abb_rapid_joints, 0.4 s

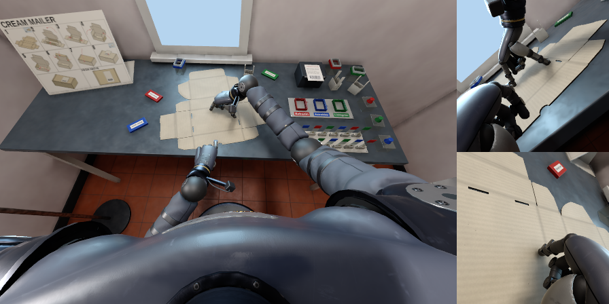R joints 38 9 -35 69 47 -65 -35, 605 -37 771, 1 -1 -100, 51 86 0, 74, tips 7 -12 122, 14 110 122, 6 44 75, -10 40 67, -21 39 60. L joints -16 13 -41 123 -31 -51 35, 378 20 785, 36 -10 -93, -89 25 -37, 28, tips 16 -17 107, 16 -76 107, 6 -43 74, -10 -40 66, -21 -39 60. Torso joints 696. Base. Camera 109 -6 1385, 42 -5 -90, -12 -99 0
T_ROB_R: MoveAbsJ [37.8,9.5,-34.6,68.5,46.8,-65.1,-35.3], vmax, fine, tool0;
T_ROB_R: g_MoveTo 73.9;
T_ROB_R: Set_thumb [6.7,-12.1,122.1];
T_ROB_R: Set_index [14.3,110.1,121.8];
T_ROB_R: Set_middle [6.2,43.6,74.6];
T_ROB_R: Set_ring [-10.1,39.9,66.7];
T_ROB_R: Set_little [-21.4,38.8,59.8];
T_ROB_L: MoveAbsJ [-16.2,13.2,-41.2,123.0,-31.5,-50.5,34.9], vmax, fine, tool0;
T_ROB_L: g_MoveTo 27.6;
T_ROB_L: Set_thumb [15.8,-17.2,106.8];
T_ROB_L: Set_index [16.3,-76.4,107.5];
T_ROB_L: Set_middle [6.0,-43.2,73.8];
T_ROB_L: Set_ring [-9.8,-40.4,65.7];
T_ROB_L: Set_little [-21.3,-39.3,59.7];
Set_torso [695.7];
Set_base [0.0,0.0,0.0];

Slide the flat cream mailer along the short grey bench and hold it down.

T_ROB_R: MoveAbsJ [31.4,12.5,-34.8,77.0,45.9,-65.4,-32.4], vmax, fine, tool0;
T_ROB_R: g_MoveTo 58.9;
T_ROB_R: Set_thumb [23.9,-6.6,125.1];
T_ROB_R: Set_index [17.6,104.4,124.2];
T_ROB_R: Set_middle [6.2,43.4,74.9];
T_ROB_R: Set_ring [-10.2,40.0,66.4];
T_ROB_R: Set_little [-20.6,39.2,60.5];
T_ROB_L: MoveAbsJ [-15.9,13.1,-41.2,123.0,-31.2,-50.8,34.8], vmax, fine, tool0;
T_ROB_L: g_MoveTo 27.9;
T_ROB_L: Set_thumb [15.7,-17.1,106.7];
T_ROB_L: Set_index [15.6,-76.2,107.4];
T_ROB_L: Set_middle [6.0,-43.2,74.0];
T_ROB_L: Set_ring [-9.8,-40.5,65.8];
T_ROB_L: Set_little [-21.0,-39.3,59.8];
Set_base [-0.1,0.0,0.0];
